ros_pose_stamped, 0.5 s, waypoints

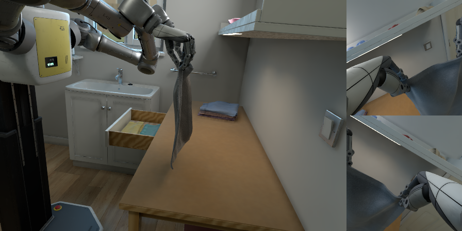R 657 -104 1263, 25 14 -96, 97 0 26, 0, tips 17 42 135, 26 54 136, 9 54 136, -12 51 132. L 657 95 1263, 25 -20 -95, -97 -1 -25, 0, tips 17 -39 135, 25 -55 136, 8 -53 136, -11 -52 132. Base. Camera 735 -912 1363, -11 94 -33, 99 14 8
right_pose: {position: {x: 0.6575, y: -0.1041, z: 1.2628}, orientation: {x: 0.691, y: 0.707, z: 0.142, w: 0.042}}
right_gripper: {position: 0.0000}
right_thumb: {thumb_x: 0.0170, thumb_y: 0.0419, thumb_z: 0.1349}
right_index: {index_x: 0.0264, index_y: 0.0536, index_z: 0.1356}
right_middle: {middle_x: 0.0090, middle_y: 0.0542, middle_z: 0.1362}
right_ring: {ring_x: -0.0116, ring_y: 0.0509, ring_z: 0.1316}
left_pose: {position: {x: 0.6566, y: 0.0948, z: 1.2626}, orientation: {x: -0.691, y: 0.704, z: -0.163, w: 0.019}}
left_gripper: {position: 0.0000}
left_thumb: {thumb_x: 0.0165, thumb_y: -0.0389, thumb_z: 0.1354}
left_index: {index_x: 0.0251, index_y: -0.0547, index_z: 0.1359}
left_middle: {middle_x: 0.0077, middle_y: -0.0533, middle_z: 0.1365}
left_ring: {ring_x: -0.0113, ring_y: -0.0518, ring_z: 0.1317}
base: {forward: 0.0000, left: 0.0000, turn_left: 0.000}

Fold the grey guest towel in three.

right_pose: {position: {x: 0.6909, y: -0.1072, z: 1.2523}, orientation: {x: 0.683, y: 0.706, z: 0.172, w: 0.075}}
right_gripper: {position: 0.0002}
right_thumb: {thumb_x: 0.0221, thumb_y: 0.0779, thumb_z: 0.1169}
right_index: {index_x: 0.0191, index_y: 0.0331, index_z: 0.1257}
right_middle: {middle_x: 0.0053, middle_y: 0.0427, middle_z: 0.1292}
left_pose: {position: {x: 0.6903, y: 0.0980, z: 1.2520}, orientation: {x: -0.683, y: 0.703, z: -0.192, w: 0.055}}
left_thumb: {thumb_x: 0.0213, thumb_y: -0.0777, thumb_z: 0.1174}
left_index: {index_x: 0.0193, index_y: -0.0340, index_z: 0.1257}
left_middle: {middle_x: 0.0049, middle_y: -0.0412, middle_z: 0.1297}
left_ring: {ring_x: -0.0114, ring_y: -0.0526, ring_z: 0.1317}
base: {forward: 0.0001, left: 0.0001, turn_left: 0.000}
